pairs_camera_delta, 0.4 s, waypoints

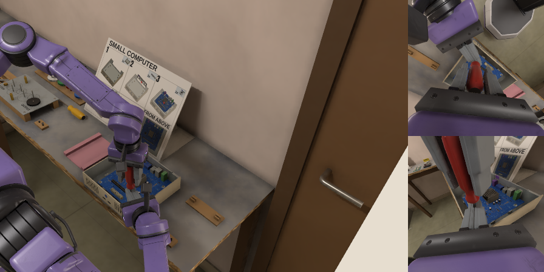R -213 167 1131, -42 -36 83, 91 -21 37, 4. L -208 117 1088, -8 75 65, -97 -20 11, 38. Base. Camera 974, 8 -75 -66

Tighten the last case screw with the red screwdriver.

R: position x=+1 y=+0 z=+0 rotation rx=-0.2 ry=+0.4 rz=+0.0 grip=+2 | L: position x=+0 y=+0 z=+0 rotation rx=+0.0 ry=-0.6 rz=-0.5 grip=-26 | base forward=+0 left=+0 turn_left=+0.0
